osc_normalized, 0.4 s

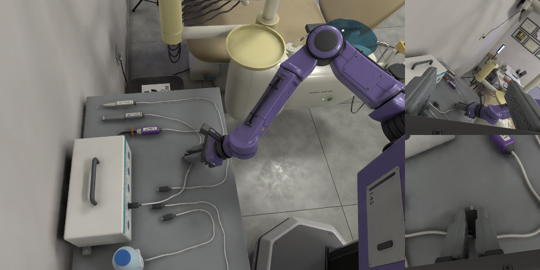R 614 -153 24, 74 4 -67, 5 -100 0, 15. L 487 250 409, 65 -76 -7, -66 -61 44, 94. Camera 501 264 931, 9 -48 -87, -97 -22 2

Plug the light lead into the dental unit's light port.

[0.132, 0.111, 0.159, 0.000, 0.001, 0.070, 1.00, 0.000, 0.000, 0.000, 0.000, 0.000, 0.000, -1.00]
